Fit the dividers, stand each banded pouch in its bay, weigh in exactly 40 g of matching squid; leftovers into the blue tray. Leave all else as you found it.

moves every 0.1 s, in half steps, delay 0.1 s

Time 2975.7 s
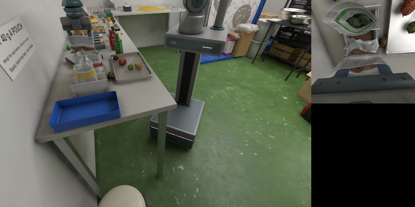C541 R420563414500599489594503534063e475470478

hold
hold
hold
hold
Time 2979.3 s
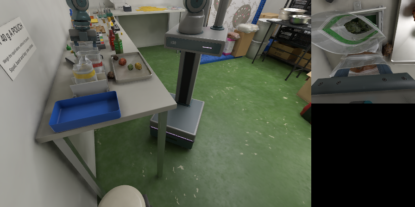C541 R419576418495599484594510532063e473472482

hold
hold
hold
hold
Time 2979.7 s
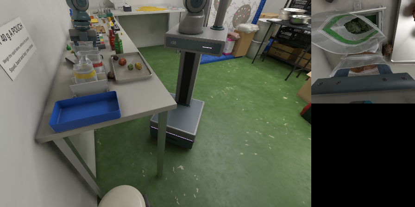C541 R419576418495599484594510532063e473472482

hold
hold
hold
hold
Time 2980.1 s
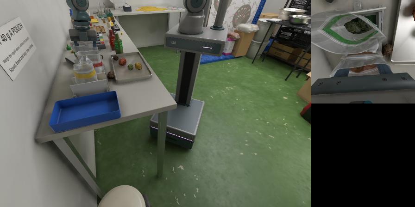C541 R419576418495599484594510532063e473472482

hold
hold
hold
hold
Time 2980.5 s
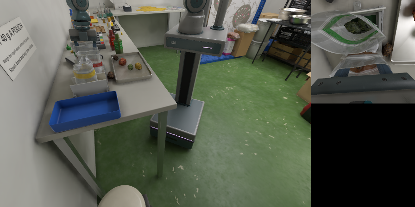C541 R419576418495599484594510532063e473472482

hold
hold
hold
hold
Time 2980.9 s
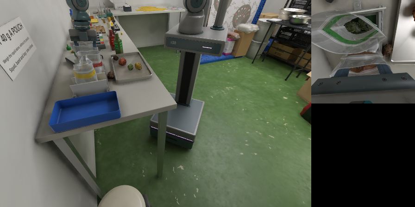C541 R419576418495599484594510532063e473472482

hold
hold
hold
hold
